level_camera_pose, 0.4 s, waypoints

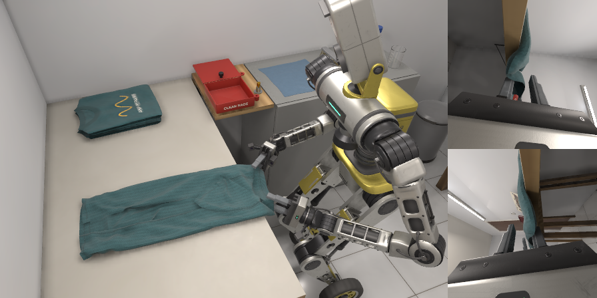R 105 957 921, -53 -13 -84, -17 99 -5, 30. L 148 956 773, -91 -13 39, 17 -98 5, 30. Base. Camera 1748, -1 68 73, 100 1 0
R526739480447487416483599495030 L537739443409487539517402505030 B500500500

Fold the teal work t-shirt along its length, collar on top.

R524739478446496416495600499030 L532739442408496538505400502030
